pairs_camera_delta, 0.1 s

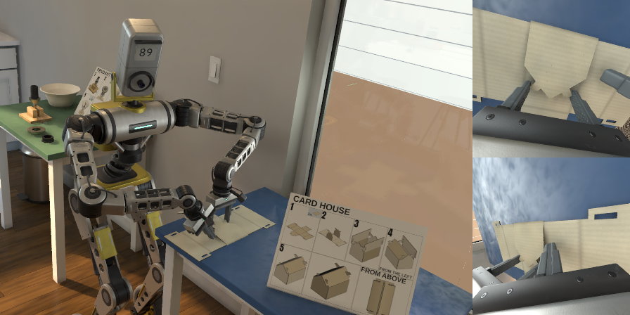R -87 270 1741, 37 69 62, -55 71 -45, 0. L -65 238 1834, -11 91 40, -69 22 -69, 78. Base. Camera 1747, 11 -91 -39

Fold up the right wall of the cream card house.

R: position x=-13 y=+6 z=-18 rotation rx=+0.1 ry=-0.8 rz=-0.3 | L: position x=-13 y=+6 z=-18 rotation rx=+0.1 ry=-0.7 rz=-0.3 grip=-17 | base forward=+0 left=+0 turn_left=+0.0
